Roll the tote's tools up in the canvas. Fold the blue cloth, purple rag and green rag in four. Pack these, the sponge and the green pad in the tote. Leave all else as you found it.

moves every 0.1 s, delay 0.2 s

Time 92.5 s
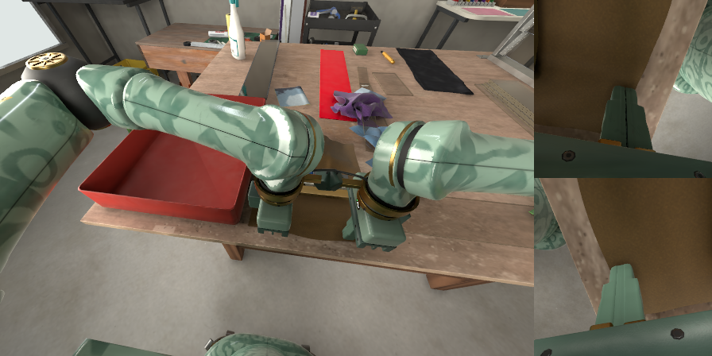C552 R547588283500600500514500599000e618539271 L510589288500600500486500401000e441530309 E508552

hold
R500501499 L499501499
L500502499
hold
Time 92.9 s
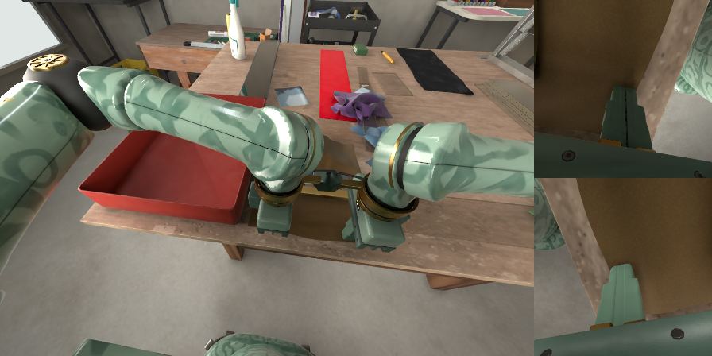C552 R547589283500600500514500599000e618539271 L510589288500600500486500401000e441530309 E508552

L500501500
hold
hold
L500501499
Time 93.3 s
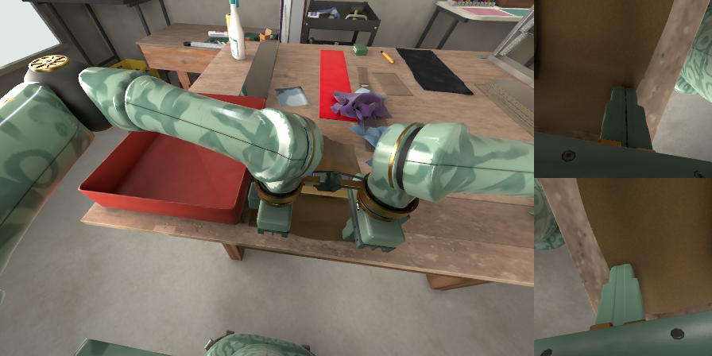C552 R547589283500600500514500599000e618539271 L510590288500600500486500401000e441531309 E508552

R499501498 L500501498
R499501496 L499501497
R499501495 L499501495
R499501494 L499501494
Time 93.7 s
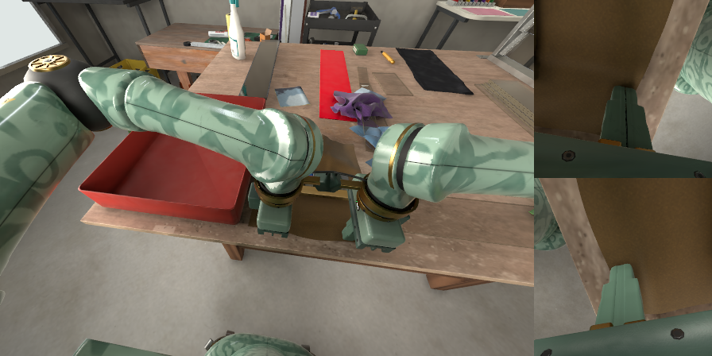C552 R547589282500600500514500599000e618539271 L509590288500600500486500401000e441530309 E508552

R499501493 L499501493
R500501493 L499501493
R500501494 L499501493500500500500
R499501494 L499501494
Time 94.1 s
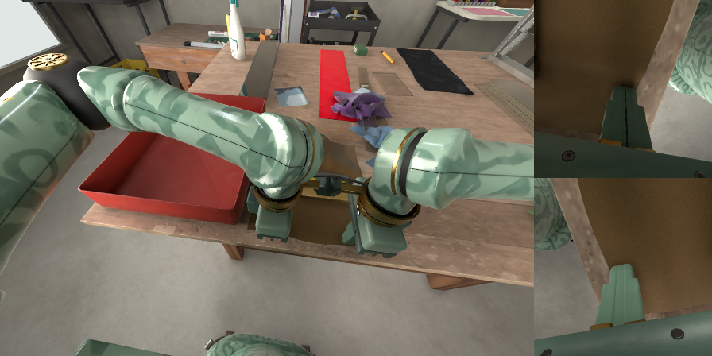C552 R546589280500600500514500599000e618539271 L509590286500600500486500401000e441530309 E508552

R499501494 L499501494
R499501493 L499501494
R499501493 L499500493
R499500494 L499501494
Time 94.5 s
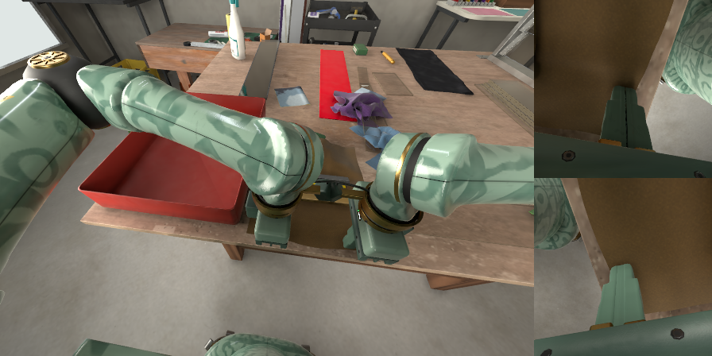C552 R546589278500600500514500599000e618539271 L509590284500600501486501401000e442530309 E508552

R500501496 L499501495
R500501497
hold
hold
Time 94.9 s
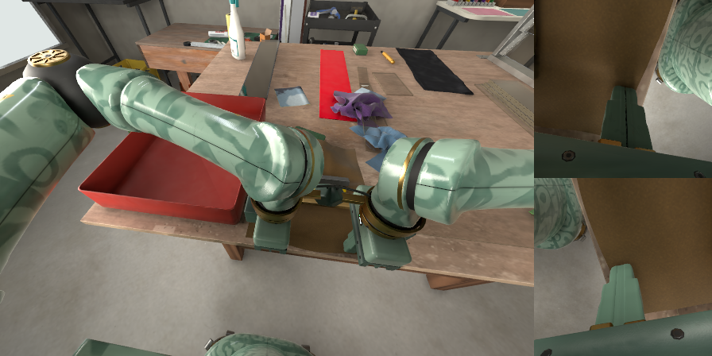C552 R546589277500600500514500599000e618538271 L509590282500600501486501401000e442529309 E508552

hold
hold
R500499499 L500499499
R500497499500500500510 L500497499500500500507
R500494501500500500507 L500494501
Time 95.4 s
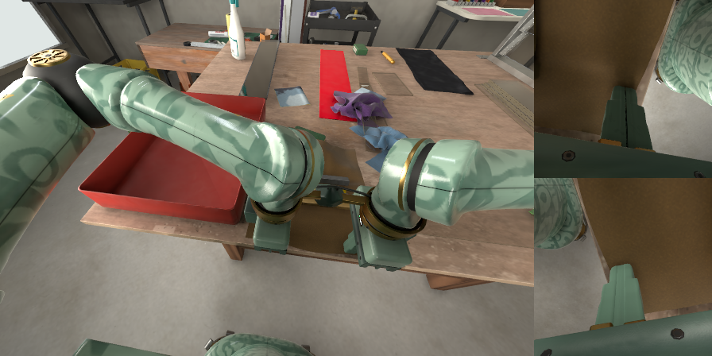C552 R546589276500600500514500599000e618538271 L509590282500600500486500401000e442529309 E508552

R500492502500500500525 L500492503500500500523
R500494504 L501494505
R501498506500500500512 L501498507500500500507
R501502505 L501502506
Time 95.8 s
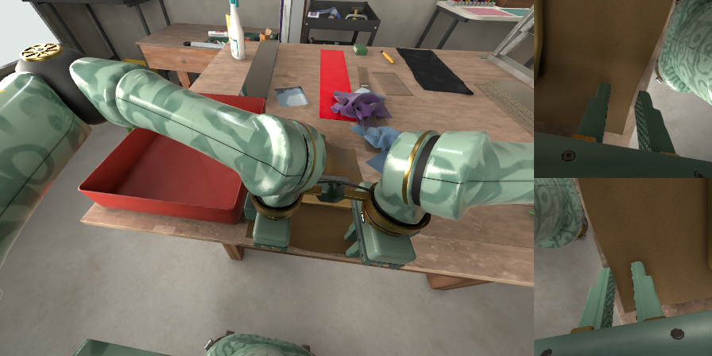C552 R546586277500600500514500599025e618537271 L509587283500600500486500401026e442528308 E508552

R501505503 L500505504
R500506501 L500506501
R500505500 L500505500
hold
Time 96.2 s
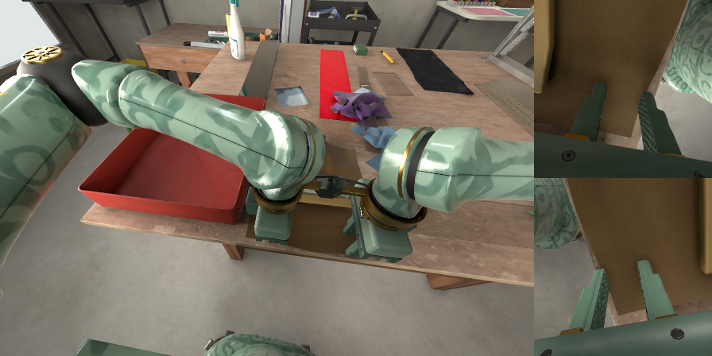C552 R546588279500600500514500599030e618537271 L509588285500600500486500401033e441528308 E508552

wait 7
L500501499
R500501500 L500502499
R500502500 L499503499
hold
R500502499
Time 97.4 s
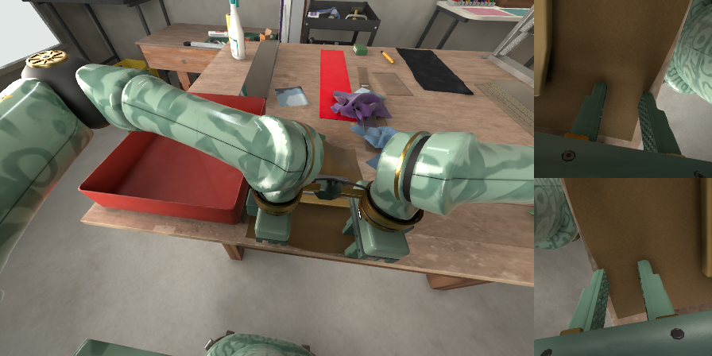C552 R546589279500600500514500599030e618538271 L509590285500600500486500401033e442529309 E508552

L500502500
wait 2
R500502500500500500495 L500502500500500500494
R500502501 L500502501
R500502502499500500494 L500502502500500500496
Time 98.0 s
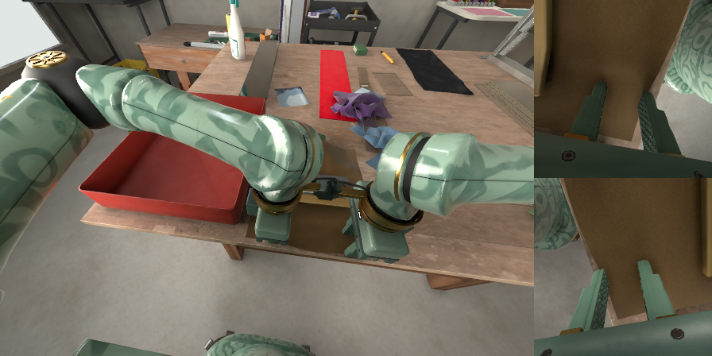C552 R546589279500600501514499599030e618539271 L509590285500600500486500401033e441530309 E508552

R500502502 L500502503
R500502502500500500497 L500502503501500500496
R500502502 L500502503
R500502502500500500497 L500502503500500500495
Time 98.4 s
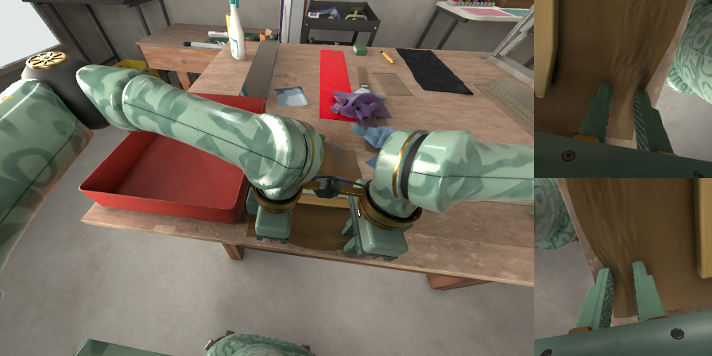C552 R546589280500600500514500599018e618539271 L509590286500600500486500401020e441530309 E508552

R501502503 L500502503
R501502503500499500495 L500502503500500500497
L500502503
R500502502500500499497 L500502503501500500497
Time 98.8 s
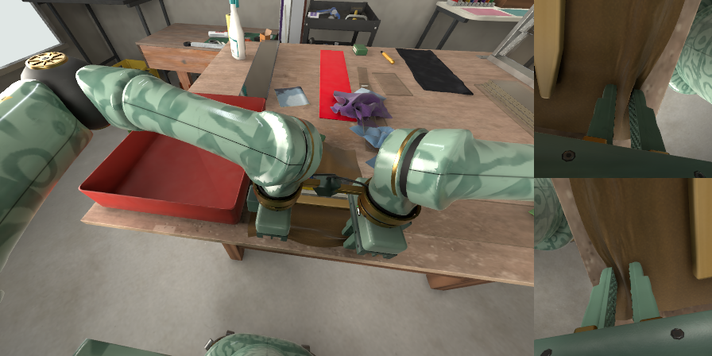C552 R546589281500600501514499599010e618539271 L509590287500600500486500401012e441530309 E508552

R500502503 L500502503
R501502503 L500502503500500500497
L500503503
R501502502500500500495 L500502503
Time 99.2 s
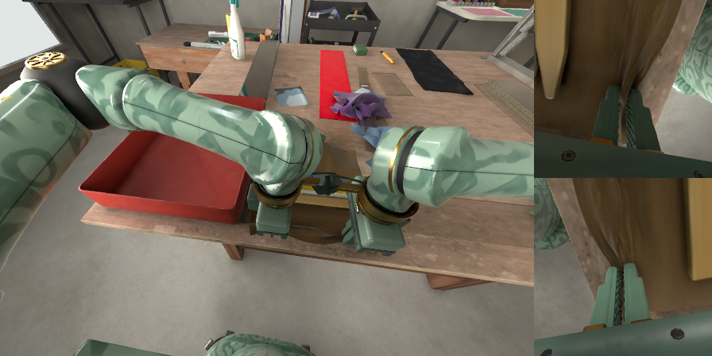C552 R546589282500600501514499599004e618539272 L509590288500600501486501401007e441530309 E508552

hold
hold
hold
L500503500
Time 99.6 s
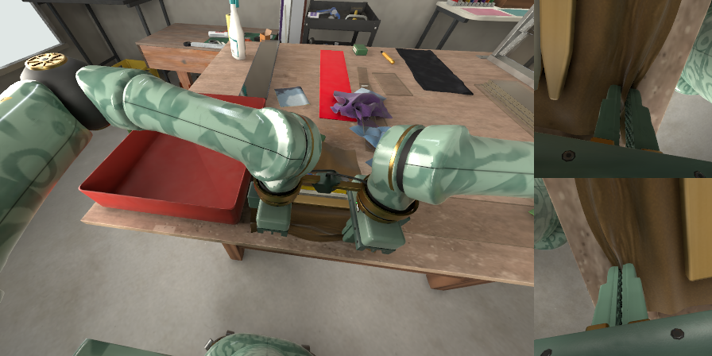C552 R547589282500600501514499599002e618539271 L510590288500600500486500401007e441530309 E508552

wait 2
R500503500 L500502501
hold
R500502501
hold
L500503500
hold
L500502500
hold
R500503500
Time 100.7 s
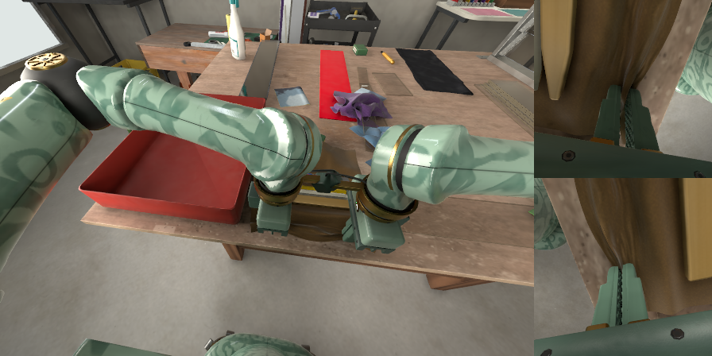C552 R547589282500600501514499599002e618539271 L510590289500600500486500401007e441530309 E508552

L500503500
R500502500
hold
L500502500
hold
hold
hold
R500503500 L500503500
hold
R500502500
L500502500
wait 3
R500503500 L500503500
hold
R500502500
L500502500
hold
hold
L500503500
R500503500
L500502500
R500502500
hold
L500503500
hold
hold
R500503500 L500502500
hold
R500502500
L500503500
hold
hold
R500503500 L500502500
hold
R500502500
hold
L500503500
hold
hold
R500500501 L500501501
R501498502 L500498501
R501494503 L500494502
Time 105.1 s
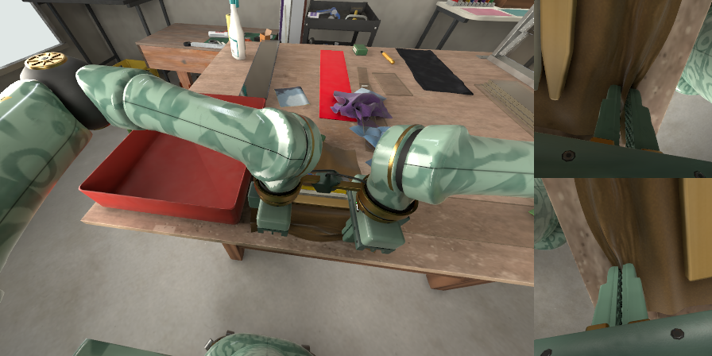C552 R547589282500600501514499599002e618539271 L510590289500600500486500401007e441530309 E508552

R501490503499500500500 L500491502
R500489504 L500490503
R501490504 L501490503
R501491505 L501490504
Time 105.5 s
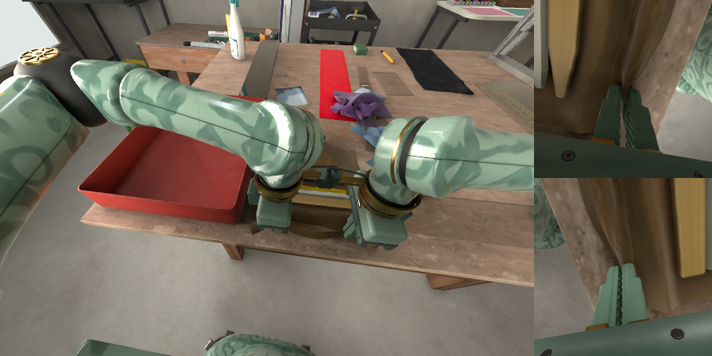C552 R547586283500600500514500599002e618537271 L510587289500600500486500401007e440528308 E508552

R501491505499501501500 L501490505499500500500
R501491507498501501500 L500491506498500500500
R501491507498500500500 L500492507498500501500
R501492507498500500500 L501492507498500501500
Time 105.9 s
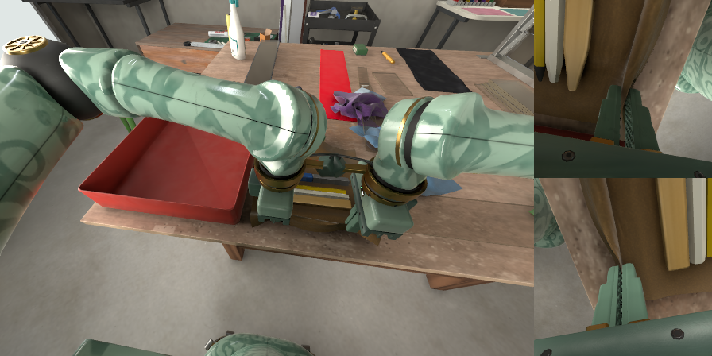C552 R547582286499600499515501599002e618533271 L510583291500600499486499401007e440525308 E508552

R501493507498500500500 L501492506498500500500
R501493507497500500500 L501492507498500500500
R500492507 L500492507498500501500
R501492507498500500500 L501493508498500501500
